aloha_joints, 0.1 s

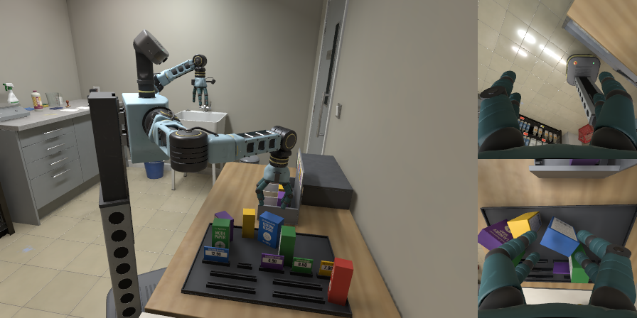R joints 67 94 -68 107 -87 91 -133, 376 -462 1004, -4 3 -100, 83 -55 -5, 55, tips 19 -36 131, 19 36 131, -19 35 131, -19 -35 131. L joints 144 73 -111 104 -67 115 -56, 380 359 1221, 0 0 -100, 0 -100 0, 112, tips 19 66 131, 19 -66 131, -19 -66 131, -19 66 131. Torso joints 732. Base. Camera -73 -1109 1431, 41 85 -34, 90 -42 4
[2.506, 1.269, -1.935, 1.823, -1.162, 2.016, -0.973, 1.00, 0.019, 0.066, 0.131, 0.019, -0.066, 0.131, -0.019, -0.066, 0.131, -0.019, 0.066, 0.131, 1.174, 1.640, -1.180, 1.868, -1.511, 1.587, -2.323, 0.49, 0.019, -0.036, 0.131, 0.019, 0.036, 0.131, -0.019, 0.035, 0.131, -0.019, -0.035, 0.131, 0.732, 0.000, 0.000, 0.000]

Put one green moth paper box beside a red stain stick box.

[2.505, 1.267, -1.936, 1.823, -1.163, 2.015, -0.973, 1.00, 0.019, 0.066, 0.131, 0.019, -0.066, 0.131, -0.019, -0.066, 0.131, -0.019, 0.066, 0.131, 1.151, 1.630, -1.171, 1.567, -1.488, 1.648, -2.614, 0.49, 0.019, -0.035, 0.131, 0.019, 0.036, 0.131, -0.019, 0.036, 0.131, -0.019, -0.036, 0.131, 0.732, 0.000, 0.000, 0.000]
